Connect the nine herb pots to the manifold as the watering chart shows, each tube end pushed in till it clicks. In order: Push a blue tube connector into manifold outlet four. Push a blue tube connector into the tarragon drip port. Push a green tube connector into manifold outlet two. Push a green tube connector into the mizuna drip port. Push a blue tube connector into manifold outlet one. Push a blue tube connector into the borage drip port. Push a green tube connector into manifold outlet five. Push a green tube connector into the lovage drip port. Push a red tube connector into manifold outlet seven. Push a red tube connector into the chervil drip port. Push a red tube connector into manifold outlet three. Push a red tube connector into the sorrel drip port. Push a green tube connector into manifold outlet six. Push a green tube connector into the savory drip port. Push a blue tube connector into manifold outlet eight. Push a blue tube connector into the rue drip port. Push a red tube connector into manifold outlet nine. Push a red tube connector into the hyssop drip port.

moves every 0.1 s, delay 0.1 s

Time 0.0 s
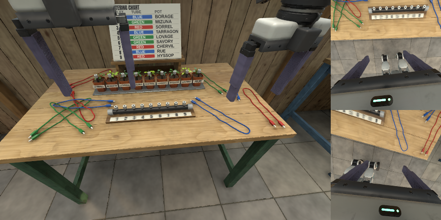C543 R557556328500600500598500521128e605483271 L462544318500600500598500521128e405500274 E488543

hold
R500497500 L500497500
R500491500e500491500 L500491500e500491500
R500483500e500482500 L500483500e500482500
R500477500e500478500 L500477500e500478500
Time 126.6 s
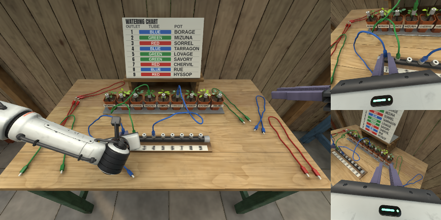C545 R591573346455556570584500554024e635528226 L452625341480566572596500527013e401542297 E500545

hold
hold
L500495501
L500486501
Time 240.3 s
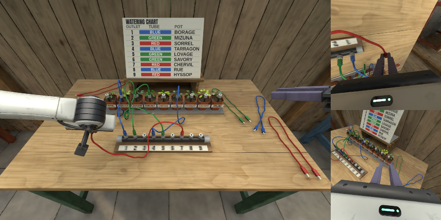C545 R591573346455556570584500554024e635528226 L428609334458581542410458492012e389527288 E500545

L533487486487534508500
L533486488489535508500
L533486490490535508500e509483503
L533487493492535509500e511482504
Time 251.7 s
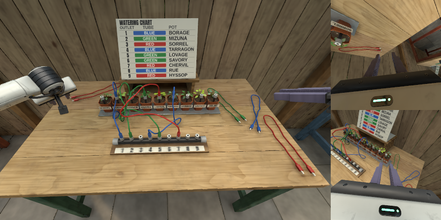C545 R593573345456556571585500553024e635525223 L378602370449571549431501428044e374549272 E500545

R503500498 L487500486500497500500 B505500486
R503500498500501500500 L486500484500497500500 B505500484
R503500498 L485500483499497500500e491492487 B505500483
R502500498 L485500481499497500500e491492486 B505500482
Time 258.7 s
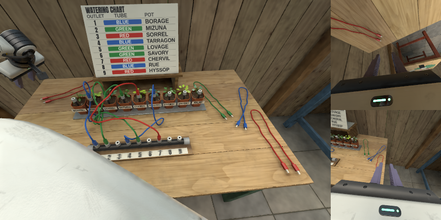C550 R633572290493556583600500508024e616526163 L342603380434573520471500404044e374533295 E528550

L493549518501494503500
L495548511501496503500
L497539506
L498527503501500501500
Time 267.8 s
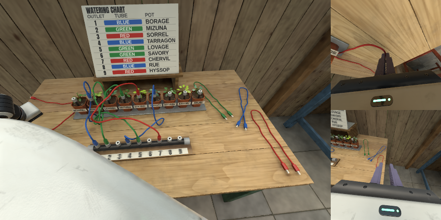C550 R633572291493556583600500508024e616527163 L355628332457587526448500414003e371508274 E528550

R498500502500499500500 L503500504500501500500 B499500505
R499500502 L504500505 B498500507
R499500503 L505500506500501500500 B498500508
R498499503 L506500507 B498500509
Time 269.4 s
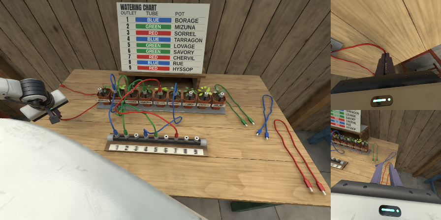C550 R631572295490556583599500512024e618531166 L375628354461587531437500423003e371520286 E528550

R499500502 L521500520500504500500 B495500521
L522500521501504500500 B495500522
R500500501 L524500521501504500500 B495500522
R499500501 L524500520500504500500 B495500523
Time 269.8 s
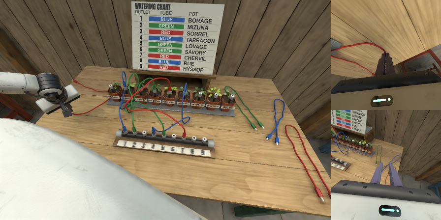C550 R631572296490556583599500512024e618532167 L384628362463586534433500426003e372526290 E528550

L525500521500505500500 B495499523
R499500501500499500500 L526500521500505499500 B494499524
L527500521500505500500 B494500524
R500500501 L527500520500505500500 B494500524
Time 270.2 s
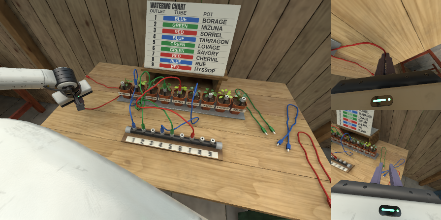C550 R630572296490556582599500513024e618532168 L395628372465587536428500431003e375535297 E528550

R499500502 L528500521501505500500 B495500524
L529500520501505500500 B495500525
L530500519500505500500 B494500525
L530500519500505500500 B494500525
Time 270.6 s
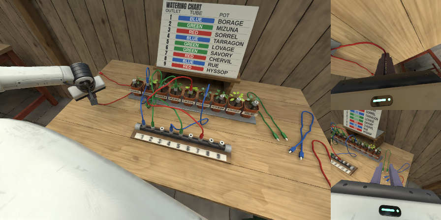C550 R630572297490556582599500512024e619533168 L408628380468587539423500437003e380543304 E528550

L531500518500505500500 B494500524
L531500518500505499500 B495500524
L532500518501505499500 B495500524
L531500516501505500500 B494500524
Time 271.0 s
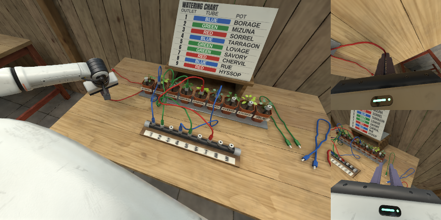C550 R630572297490556582599500512024e618533167 L423628389472587541418500443003e388551312 E528550

R500500499 L531500515500505500500 B494500524
L531500514500505500500 B495500523
R501500499 L531500515500505500500 B495500523
L531500514500505500500 B495500522
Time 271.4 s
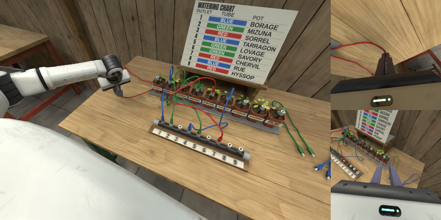C550 R630572296490556582599500512024e618532167 L437628396475587543414500450003e398557318 E528550

R501500499 L531499512501505500500 B495500522
R501500498 L531500511501505500500 B495499521
R501500498500501500500 L530500511500504500500 B495499521
L529500510500504500500 B495500520
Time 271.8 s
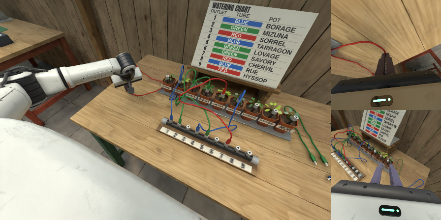C550 R631572296490556583599500512024e618532167 L449628400477587545411500455003e407561322 E528550

R500500499 L527500510500504500500 B496500519
R500500498 L526500509500504499500 B496500518
R501500498 L527499508500504499500 B496500517
R501500498 L526500506501504500500 B496500516
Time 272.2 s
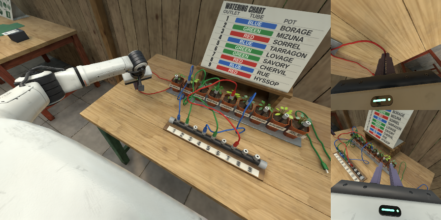C550 R631572295490556582599500512024e618531167 L460628404480587546408500460003e416562326 E528550

R501500498500501500500 L524500506501504500500 B497500515
R502500498 L523500506500504500500 B497500515
L521500505500503500500 B497500514
R501500498 L520500504500503500500 B497500512
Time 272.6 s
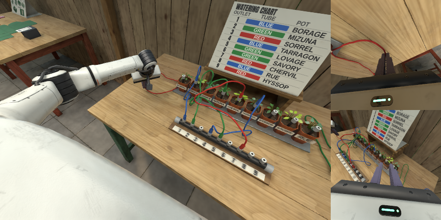C550 R631572294491556582599500511024e618530166 L471628406483587547406500465003e424563328 E528550

R501500497 L520499504500503500500 B497500511
R502500497500501500500 L519500503500503500500 B497500510
R502500498 L516500502 B498500509
R501500498 L514499502500502500500 B499500508
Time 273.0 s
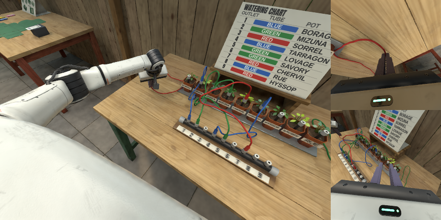C550 R632572293492556583600500510024e617529165 L479628408484587548405500469003e431564329 E528550

R501500497 L513500502 B499500507
R501500497 L510501502500502500500 B499500505
R501500497500501500500 L510500501 B499500504
R502500497 L508499501
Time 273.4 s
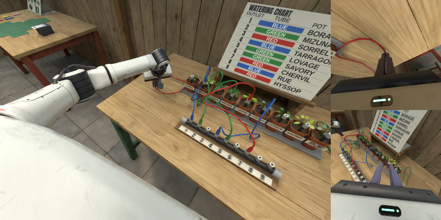C550 R633572292493556583600500509024e616528164 L484628409485587548404500471003e435564330 E528550

R502500497 L506500500500501500500 B499500502
R502500498 L505500500
R501500498 L503500500
R501500498500501500500 L503500500
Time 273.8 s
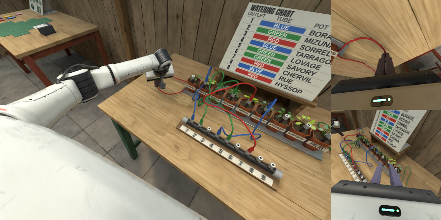C550 R633572291493556583600500509024e616527164 L486628409486587548404500472003e436564330 E528550

hold
hold
hold
E499500
E486498
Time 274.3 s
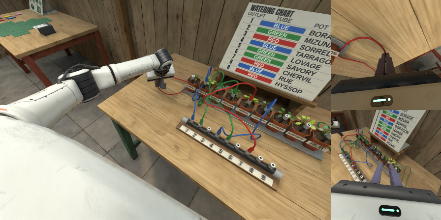C550 R633572291493556583600500508024e616526163 L486628409486587548404500472003e437564330 E528550

E459495
E426490
E400487
E391485
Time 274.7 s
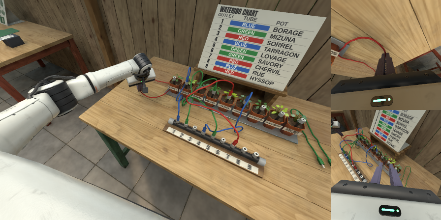C548 R615573323472556578594500533024e630527195 L442629399474587543414500448003e414564311 E513548

E402487
E431491
hold
hold
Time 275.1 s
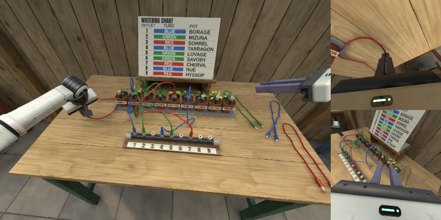C545 R577573357447556564577500563024e635528242 L388629370461587531437500422003e393565277 E493545

hold
hold
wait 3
L500500496500499500500
L499501491501497501500
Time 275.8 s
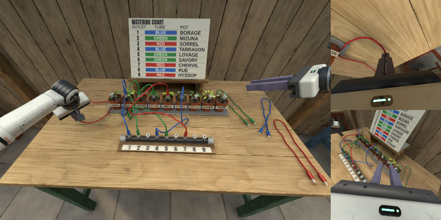C545 R575573358446556563576500565024e635528245 L386629368460587531439500421003e392565275 E492545

L497502483502495502500
L495502475501494502500
L495504467502492503500
L495505462502489504500
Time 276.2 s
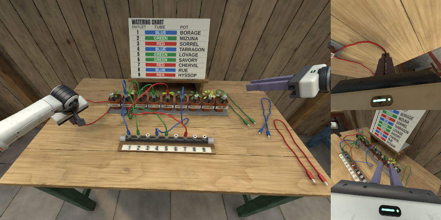C545 R575573358446556563576500565024e635528245 L385630359455584530445500416003e386567268 E492545

L497507461502488505500
L500509462502488506500
L502512463502489507500e496504492
L502513467502489507500e497498498
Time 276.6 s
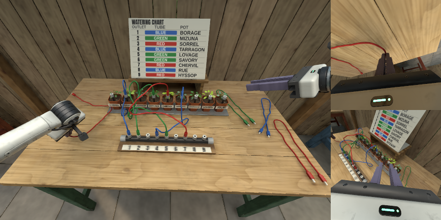C545 R575573358446556563576500565024e635528245 L384634342444579525460500408003e383570261 E492545

L501513478502491506500e501497504
L501512488501494504500e504498506
L501509494500497502500e503498505
L501505497500498501500e502497505
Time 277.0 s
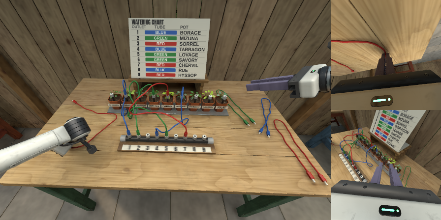C545 R575573358446556563576500565024e635528245 L385639333435574520471500404003e383569263 E492545

hold
hold
hold
L500501500500500500519
hold
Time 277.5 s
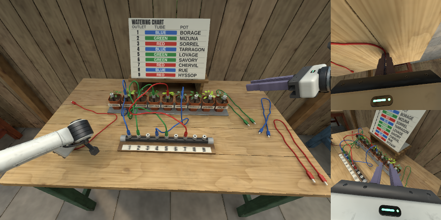C545 R575573358446556563576500565024e635528245 L385640333434573519472500404003e384569264 E492545

hold
hold
hold
hold
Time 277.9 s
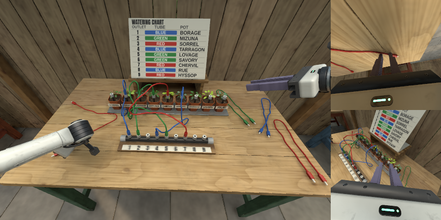C545 R575573358446556563576500565024e635528245 L385640333434573519472500404022e384569264 E492545

L500498500
L503494499e498493502
L508489498e498487506
L513480496e498482509
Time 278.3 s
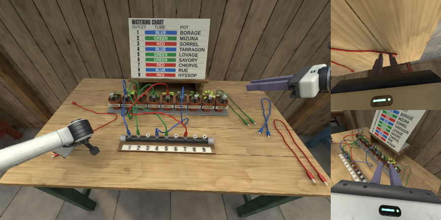C545 R575574358446556563576500565024e635528245 L386638332435573519472500404022e383566265 E492545

L516473495e498478511
L514466496e497472511
L512463496e497470510
L508469497e498473508
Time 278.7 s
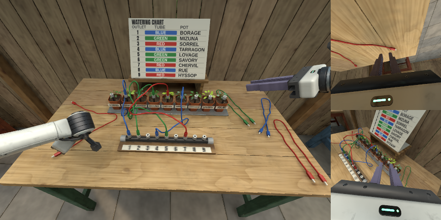C545 R575574358446556563576500565024e635528245 L393624330435573520472501404022e382555270 E492545

L504479499499500500500e499479506
L501489500e499487503
Le500496501
hold
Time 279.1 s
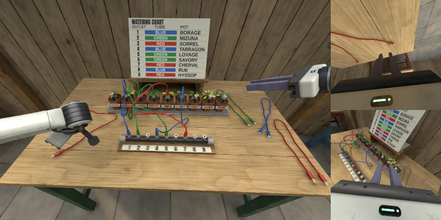C545 R575573358446556563576500565024e635528245 L394618330435573519472500404022e382549271 E492545

hold
L500501501500496498505
L498502501501490496500
L495505501501480493500
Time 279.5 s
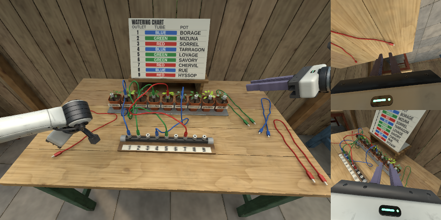C545 R575574358446556563576500565024e635528245 L393618330436576513483502402027e382549272 E492545

L493508502501472491536
L491509503501467492500
L489510502500465494500
L489513501499466497500
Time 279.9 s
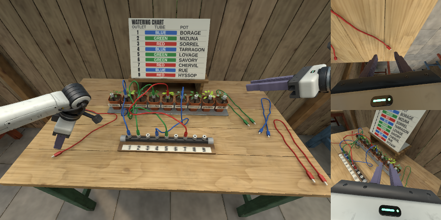C545 R575574358446556563576500565024e635528245 L389623331446582482533501406062e389553277 E492545

L489514501498468500500
L491514499499475502500
L492513497499484502500
L494509498500493501500
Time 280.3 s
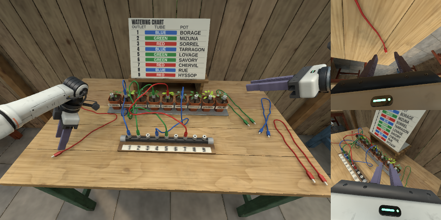C545 R575574358446556563576500565024e635528245 L385629330455581463562499422062e399557284 E492545

L496506499
hold
L499501500500500501500
hold
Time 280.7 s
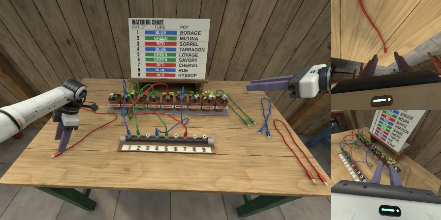C545 R575574358446556563576500565024e635528245 L385630330454581463563500422062e400557284 E492545

hold
L494504496500500500465
L489509491
L487514490
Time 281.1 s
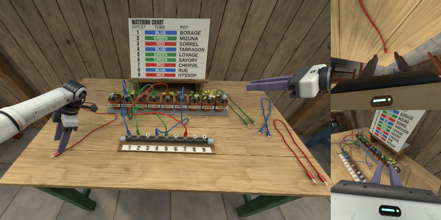C545 R575574358446556563576500565024e635528245 L382632328454581463563500422062e398558282 E492545

L489515492
L492516493
L495516496
L497513498
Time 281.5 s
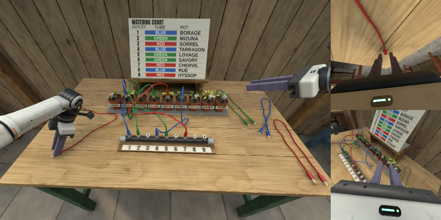C545 R575574358446556563576500565024e635528245 L378639326454581463563500422027e396561280 E492545

L499510499
L500505500
L501501501500500500473
L501500501
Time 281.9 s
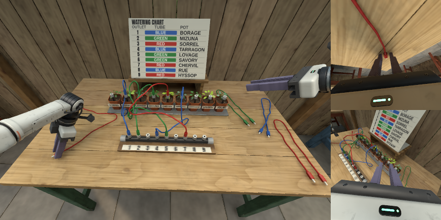C545 R575574358446556563576500565024e635528245 L378641325454581463563500422027e397562280 E492545

hold
hold
hold
hold
L499499500501500499500
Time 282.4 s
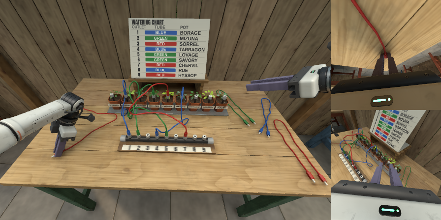C545 R575574358446556563576500565024e635528245 L378641325454581463563500422013e397562281 E492545

L500493500503500497500
L501485500506501494500
L502474498510504488500
L505466496513507483500
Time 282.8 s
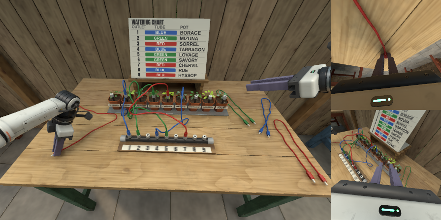C545 R575574358446556563576500565024e635528245 L379637325459586470561501421013e386558273 E492545

L514467489512515479500
L525473482510523478500
L531481478508529480500
L533487476505532482500
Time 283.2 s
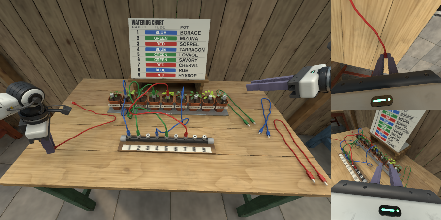C545 R575574358446556563576500565024e635528245 L386623320482598494538502408013e369551252 E492545

L533491475503534484500
L533493476502536487500
L534494478502537489500
L534495480502538491500
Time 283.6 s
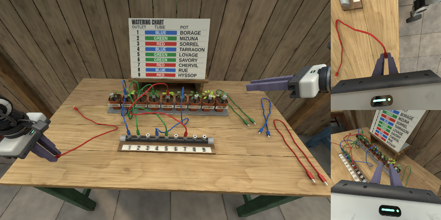C545 R575573358446556563576500565024e635528245 L400619309503600503487504401013e364548239 E492545

L533495483504537492500
L534495486506537492500e497494491
L533495488508536492500
L533495490511536491500
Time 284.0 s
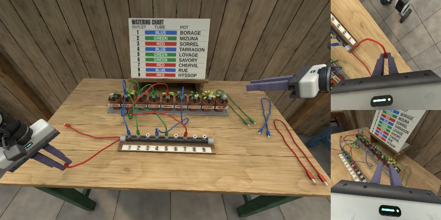C545 R575574358446556563576500565024e635528245 L415617302517598505436515424013e363546235 E492545

L534496491513535491500
L534496493515535492500
L534496495515535494500
L535496496514535496500
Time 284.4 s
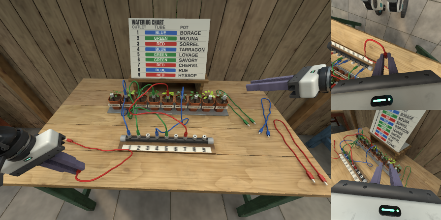C545 R575574358446556563576500565024e635528245 L430615299532594512410535472013e363546231 E492545

L535497497513536497500
L534497499512537498500
L535496500511537498500
L535496500509537498500e511511532
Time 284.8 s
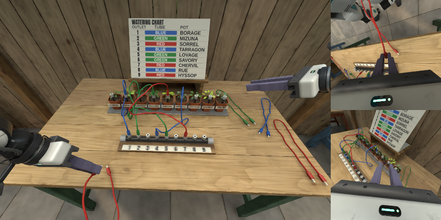C545 R575574358446556563576500565024e635528245 L446614298542590509413538530013e365551240 E492545

L534497500508537498500e514511535
L534497501508537498500e518511538
L534496502509537498500e522510539
L535496503510536498500e525508539
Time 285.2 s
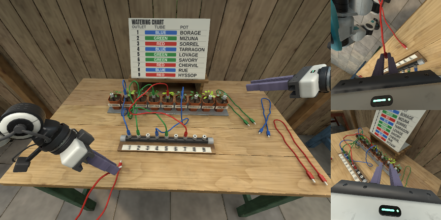C545 R575573358446556563576500565024e635528245 L461612298546589495445533577013e373555256 E492545

L535496504513535500500
L534496506516534502500
L533495508519533504500
L532495510521531505500
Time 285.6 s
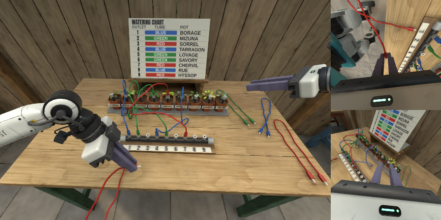C545 R575574358446556563576500565024e635528245 L476610300540591490493514599013e385557273 E492545

L532495512522529506500
L531494514524528506500
L528493519527527507500
L523492525528525508500
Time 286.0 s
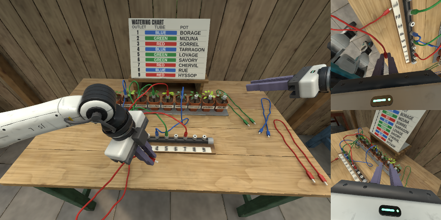C545 R575574358446556563576500565024e635528245 L490608306530595508537481591013e399553284 E492545

L510492530528523509500
L497492533529522511500
L485492534529520514500
L477492534528518518500
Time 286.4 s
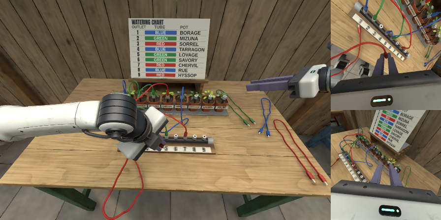C545 R575574358446556563576500565024e635528245 L492605319523589539570457557013e402547287 E492545

L474493536525514522500
L474494537523509526500
L476501535519505528500
L480509530516501529500
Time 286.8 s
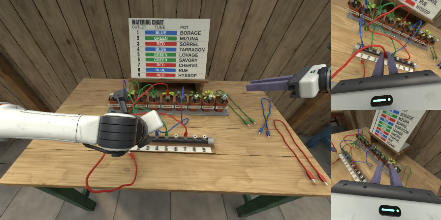C545 R575574358446556563576500565024e635528245 L480603337500572569593475525013e406541290 E492545

L488514518512500524500
L496516506508500517500e534500511
L500512500504499510500e525496508
L501506499502499505500e516494505
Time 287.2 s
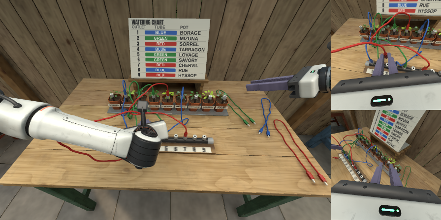C545 R575574358446556563576500565024e635528245 L477609342483560578597497523013e420541295 E492545

L500503499e507496502
hold
hold
hold
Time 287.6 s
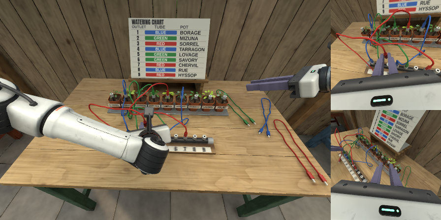C545 R575573358446556563576500565024e635528245 L477609342481559579597500524013e422540296 E492545

L500500500500501500500
hold
hold
hold
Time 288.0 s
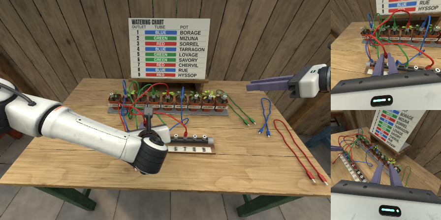C545 R575573358446556563576500565024e635528245 L477609342481559579597500523013e421539296 E492545

hold
hold
hold
hold
